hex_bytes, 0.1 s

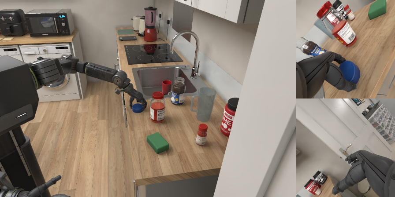R -253 539 385, 81 0 59, 59 0 -81, 78, tips 13 -6 105, 17 84 106, 3 84 105, -11 85 102, -23 83 88. L -63 662 1009, 0 100 0, -98 1 18, 59, tips 12 -5 105, 20 -76 106, 5 -77 105, -8 -34 54, -18 -33 49. Camera 680, 0 51 86, 100 0 0

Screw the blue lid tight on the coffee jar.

8008008008008008000858008008008008008008008008008008008008008008007FC7FF7E57FC8027E376E8008008008008008008008008008008008008017F97ED
